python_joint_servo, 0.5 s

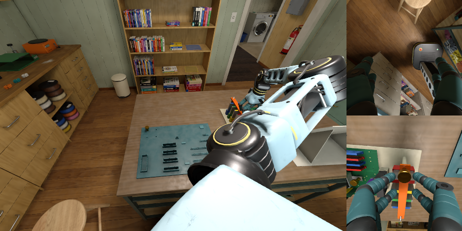R joints 55 119 -102 63 -50 58 68, 75 -767 156, 5 -6 -100, 72 69 0, 31, tips 19 -23 131, 19 24 131, -19 23 131, -19 -22 131. L joints 98 104 -96 139 -90 93 -55, 299 357 230, 0 0 -100, 0 -100 0, 112, tips 19 66 131, 19 -66 131, -19 -66 131, -19 66 131. Torso joints 756. Base. Head -55 44. Camera 97 -68 661, 41 -59 -70, -82 -57 0
right.servo_j([0.964, 2.078, -1.782, 1.102, -0.875, 1.016, 1.186])
right.gripper.move(0.031)
right.move_thumb(0.019, -0.023, 0.131)
right.move_index(0.019, 0.024, 0.131)
right.move_middle(-0.019, 0.023, 0.131)
right.move_ring(-0.019, -0.022, 0.131)
left.servo_j([1.718, 1.810, -1.681, 2.422, -1.571, 1.616, -0.958])
left.gripper.move(0.112)
left.move_thumb(0.019, 0.066, 0.131)
left.move_index(0.019, -0.066, 0.131)
left.move_middle(-0.019, -0.066, 0.131)
left.move_ring(-0.019, 0.066, 0.131)
torso.move(0.756)
base.move(0.000, 0.000, 0.000)
head.move(-0.958, 0.769)

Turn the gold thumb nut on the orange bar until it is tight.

right.servo_j([1.169, 2.103, -1.803, 1.104, -1.006, 1.169, -0.059])
left.servo_j([1.717, 1.810, -1.682, 2.422, -1.573, 1.615, -0.957])
